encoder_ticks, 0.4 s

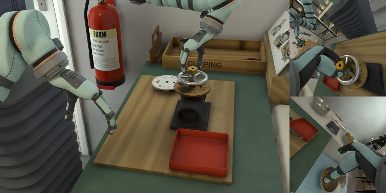R joints 31 32 -20 131 77 -139 97, 427 -178 236, 0 0 -100, 100 0 0, 81, tips 13 -10 103, 18 89 104, 3 90 105. L joints 63 38 -43 51 143 -126 -59, 526 223 179, 0 0 -100, 58 82 0, 32, tips 13 -17 104, 17 -61 106, 3 -62 105. Torso joints 312. Base. Camera 742 -618 599, -35 79 -51, 92 38 -5
2399,2414,1818,3540,2920,461,3153,81,13,-10,103,18,89,104,3,90,105,2770,2486,1558,2628,3680,612,1374,32,13,-17,104,17,-61,106,3,-62,105,312,0,0,2048

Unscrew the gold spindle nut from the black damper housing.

2399,2414,1818,3540,2920,461,3153,81,13,-10,103,18,89,104,3,90,105,2764,2491,1561,2639,3675,626,1382,22,13,-22,104,17,-55,106,4,-57,105,312,0,0,2048
